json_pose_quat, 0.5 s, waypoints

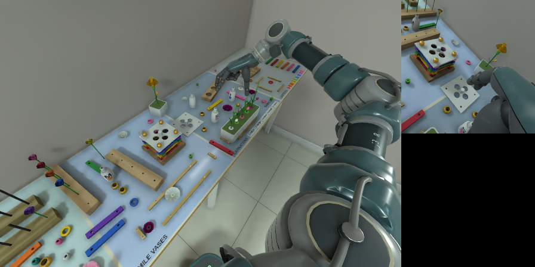R 497 -460 260, -7 18 -98, 72 69 7, 96, tips 15 -9 124, 24 104 125, 6 105 125, -10 40 66, -22 39 59. Base. Head -34 49. Camera 114 -52 629, 55 -37 -75, -56 -83 0
{"arm": {"position": [0.497, -0.460, 0.260], "rotation": [0.071, -0.389, -0.916, -0.071], "gripper": 0.096, "thumb": [0.015, -0.009, 0.124], "index": [0.024, 0.104, 0.125], "middle": [0.006, 0.105, 0.125], "ring": [-0.010, 0.040, 0.066], "little": [-0.022, 0.039, 0.059]}, "base": [0.000, 0.000, 0.000], "head": [-0.600, 0.848]}

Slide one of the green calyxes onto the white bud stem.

{"arm": {"position": [0.542, -0.387, 0.230], "rotation": [0.054, -0.228, -0.971, -0.039], "gripper": 0.053, "thumb": [0.015, 0.017, 0.124], "index": [0.024, 0.081, 0.125], "middle": [0.006, 0.081, 0.125], "little": [-0.021, 0.040, 0.059]}, "base": [0.000, 0.000, 0.001]}
